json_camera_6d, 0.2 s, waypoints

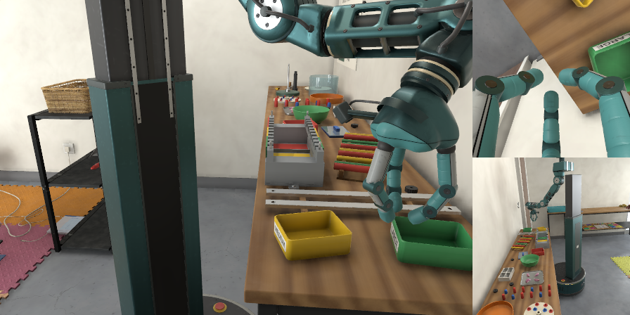R 220 68 479, 1 95 32, 93 -13 35, 22, tips 0 -19 153, 16 10 152, -16 9 152. Base. Camera 355, -1 -94 -33
{"arm": {"position": [0.220, 0.068, 0.479], "rotation": [-0.377, -0.298, 0.877, 0.926, -0.128, 0.355], "gripper": 0.022, "thumb": [0.000, -0.019, 0.153], "index": [0.016, 0.010, 0.152], "middle": [-0.016, 0.009, 0.152]}, "base": [0.000, 0.000, 0.000]}

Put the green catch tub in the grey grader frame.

{"arm": {"position": [0.230, 0.067, 0.498], "rotation": [-0.604, -0.245, 0.759, 0.797, -0.202, 0.569], "gripper": 0.022, "thumb": [0.000, -0.019, 0.153], "index": [0.017, 0.010, 0.152], "middle": [-0.017, 0.010, 0.152]}, "base": [0.000, 0.000, 0.000]}
